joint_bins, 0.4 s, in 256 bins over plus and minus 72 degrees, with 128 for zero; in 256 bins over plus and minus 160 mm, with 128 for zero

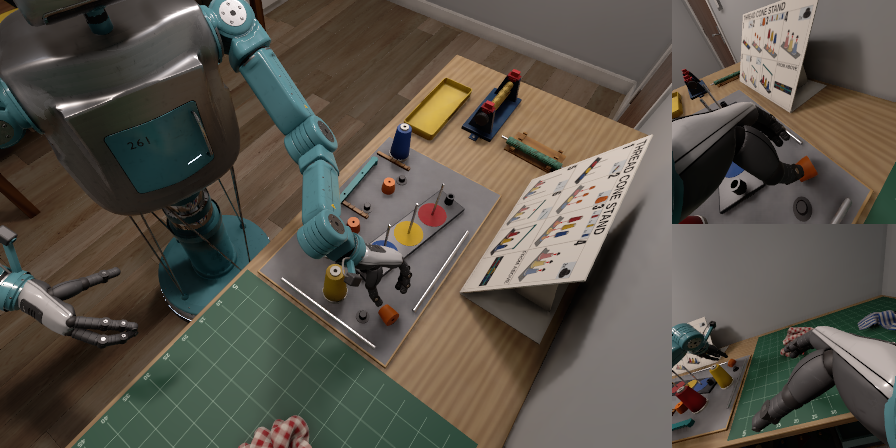R joints 5 64 2 132 75 -40 64, 448 -205 209, 10 86 -50, 99 -12 0, 96, tips 15 -12 123, 21 106 124, 4 106 125. L joints 63 9 -41 66 -4 -99 120, 678 220 91, 46 -8 -89, -7 -100 5, 43, tips 15 -18 125, 21 -76 125, 4 -76 125. Torso joints 285. Base. Camera 878 -73 860, -44 33 -84, 59 81 1

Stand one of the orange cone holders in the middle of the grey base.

128 128 128 128 128 128 128 255 128 128 128 128 128 128 128 128 128 133 121 128 112 126 133 132 132 128 128 128 128 128 128 128 128 128 128 128 128 128
